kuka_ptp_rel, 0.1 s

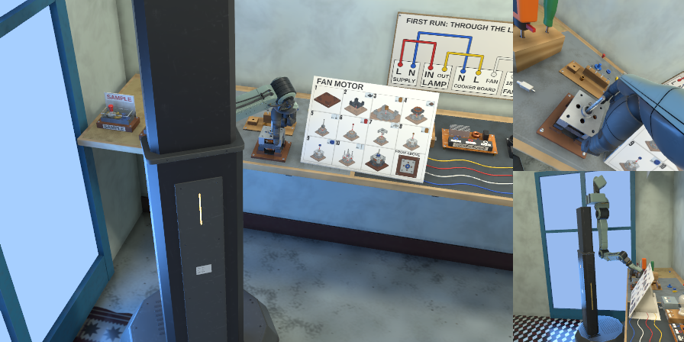R joints 83 -6 108 30 -80 -53, 242 -371 84, 1 2 -100, 87 -49 0, 60, tips 19 2 149, 19 109 150, 8 53 89, -13 48 79. Torso joints 777. Base. Camera -1432 219 1183, 78 -24 -58, -28 -96 1

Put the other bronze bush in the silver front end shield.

PTP_REL {A1 -0.28, A2 0.15, A3 2.48, A4 -0.46, A5 -1.88, A6 1.96}
GRIP(46.1)
SET_thumb({thumb_x 0.1, thumb_y 3.4, thumb_z 0.0})
SET_index({index_x 0.0, index_y -3.6, index_z 0.0})
